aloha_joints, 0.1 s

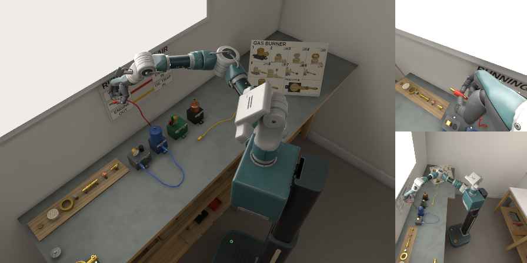R joints 108 42 -92 85 -96 62 -110, 675 -101 383, 7 46 -89, 97 -23 -5, 2, tips 18 34 106, 19 56 108, 7 45 62, -10 43 56, -22 42 51. Torso joints 760. Base. Camera 8 547 1227, 28 -58 -77, -92 -40 -3
[1.880, 0.735, -1.606, 1.481, -1.675, 1.082, -1.928, 0.02, 0.018, 0.034, 0.106, 0.019, 0.056, 0.108, 0.007, 0.045, 0.062, -0.010, 0.043, 0.056, -0.022, 0.042, 0.051, 0.760, 0.000, 0.000, 0.000]

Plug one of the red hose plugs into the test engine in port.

[1.933, 0.721, -1.559, 1.430, -1.605, 1.153, -1.954, 0.00, 0.018, 0.038, 0.104, 0.020, 0.050, 0.103, 0.007, 0.045, 0.063, -0.010, 0.043, 0.056, -0.021, 0.042, 0.051, 0.760, 0.000, 0.000, 0.000]
